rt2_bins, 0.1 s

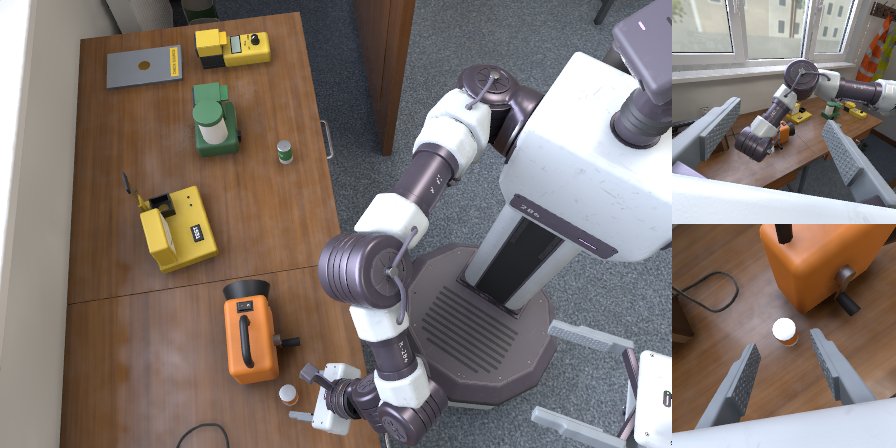R 582 -221 80, 24 -58 -78, -93 -38 0, 62. L 418 59 492, 24 -96 -11, -96 -22 -19, 104. Camera 658 -75 1138, -35 -26 -90, -58 81 -1

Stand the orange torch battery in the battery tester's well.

0 129 124 123 128 128 128 104 128 128 128 128 128 128 0
